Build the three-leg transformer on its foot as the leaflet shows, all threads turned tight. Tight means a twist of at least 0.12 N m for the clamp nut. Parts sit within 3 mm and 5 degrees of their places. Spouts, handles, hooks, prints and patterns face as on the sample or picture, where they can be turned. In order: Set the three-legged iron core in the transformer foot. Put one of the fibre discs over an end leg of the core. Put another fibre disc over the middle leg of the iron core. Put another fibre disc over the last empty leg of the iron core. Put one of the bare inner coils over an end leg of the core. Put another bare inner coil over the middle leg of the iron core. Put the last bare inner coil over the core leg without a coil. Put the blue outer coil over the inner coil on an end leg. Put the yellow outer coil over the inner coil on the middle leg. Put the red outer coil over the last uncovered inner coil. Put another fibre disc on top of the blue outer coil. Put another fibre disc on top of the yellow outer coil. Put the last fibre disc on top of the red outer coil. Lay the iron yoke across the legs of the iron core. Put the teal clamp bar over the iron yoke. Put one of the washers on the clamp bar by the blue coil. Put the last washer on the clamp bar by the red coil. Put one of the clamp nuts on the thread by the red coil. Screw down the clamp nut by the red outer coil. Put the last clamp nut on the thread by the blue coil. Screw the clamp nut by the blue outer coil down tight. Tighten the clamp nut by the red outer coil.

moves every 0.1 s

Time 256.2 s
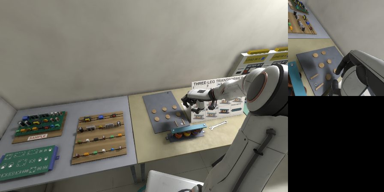C547 R577673383497600499430499572008t524546654i525588657m509562606r486557594l470556584e568542292

R511517486499482502500
R508518487499481501500
R507519488498481501500
R506520489498482501500
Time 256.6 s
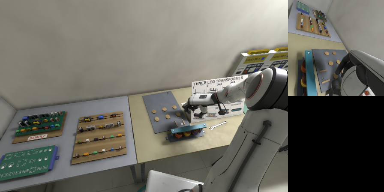C547 R580681378496600497413498549008t524546654i525588657m509562606r486557594l470556584e574549299

R505521490499481501500
R503521491499481501500
R502521492499482501500
R502522494499482501500
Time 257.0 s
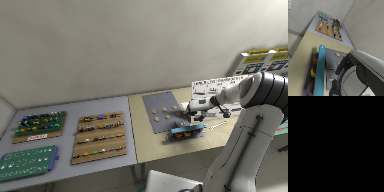C547 R582690374495600495403497523008t524546654i525588657m509562606r486557594l470556584e579558307

R501522495499481501500
R500523496499481500500
R500522498499482500500
R500521498499484501500
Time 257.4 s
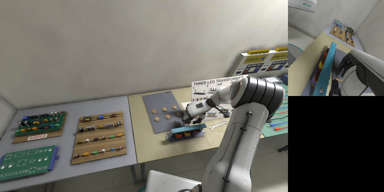C547 R582700373496600493400495495008t524546654i525588657m509562606r486557594l470556584e581568315

R500518499500486501500
R500510499500492500500
hold
R500499499
hold
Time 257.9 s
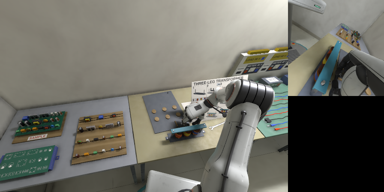C547 R582704373496600492401495485008t524546654i525588657m509562606r486557594l470556584e582573319

R500501499
R500507498
R500513496
R500516497
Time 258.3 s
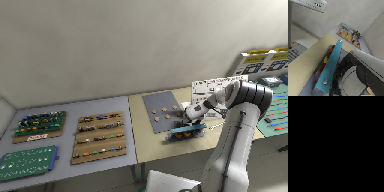C547 R582707372496600492401495485008t524546654i525588657m509562606r486557594l470556584e582575320

R500516498
R500513499
R500509499
R500504499
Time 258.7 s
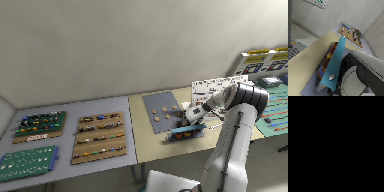C547 R582713372496600492401495485008t524546654i525588657m509562606r486557594l470556584e583579322

hold
hold
R500499499
R500500499
R500501499
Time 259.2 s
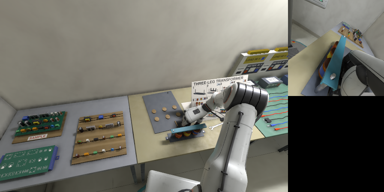C547 R582714372496600492401495485008t524546654i525588657m509562606r486557594l470556584e583579322

R500501499
R499501499t500500501
hold
hold
Rt500505500i500495500
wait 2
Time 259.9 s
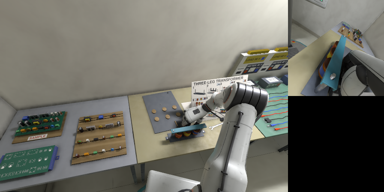C547 R582714372496600492401495486003t524549654i525585656m509562605r486557594l470556584e583579322

Rt500502500i501495500
hold
Rt500502501i501495501
Rt500503501i500496501
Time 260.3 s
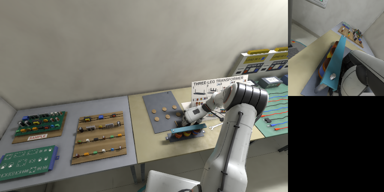C547 R582714372496600492401495486000t525551654i526580656m509562605r486557594l470556584e583579322

Rt500499500i499500500
Rt500501499i500498499m500500499r500500499l500500499
Rt500502498i500497498m500499495r500500496l501500496
hold
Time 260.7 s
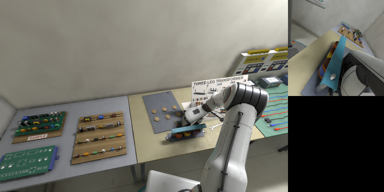C547 R582714372496600492401495486000t524551654i526580657m509561604r486557593l470556583e583579322

Rt501504499i501496499m500500495r500500496l501501496
Rm500500495r500500496l501501496
hold
Rt500503499i500496498m500500496r500501496l500501497
